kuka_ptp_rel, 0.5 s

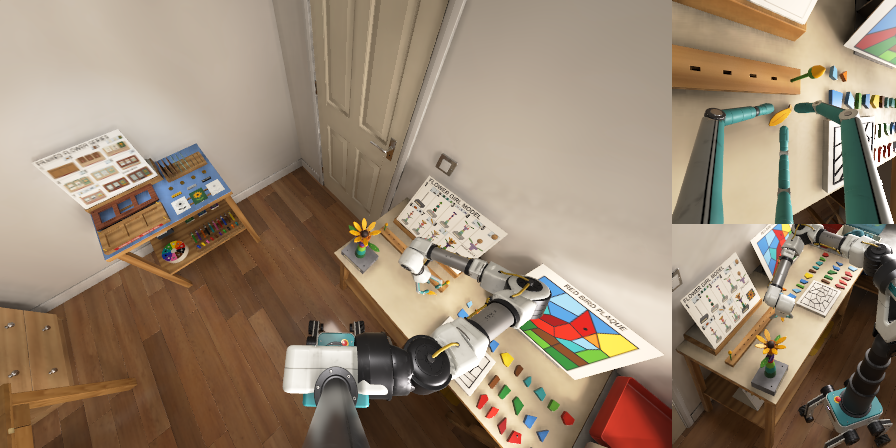R joints 78 67 -110 111 -122 94 37, 331 -457 57, -14 -55 -82, -94 -17 28, 36, tips 0 -24 199, 21 12 199, -21 12 199. Torso joints 416. Base. Camera 51 -9 1154, 49 1 -87, 2 -100 -1

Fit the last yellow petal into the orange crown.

PTP_REL {A1 -2.68, A2 0.67, A3 -1.07, A4 -0.93, A5 -1.92, A6 -2.45, A7 1.56}
GRIP(36.2)
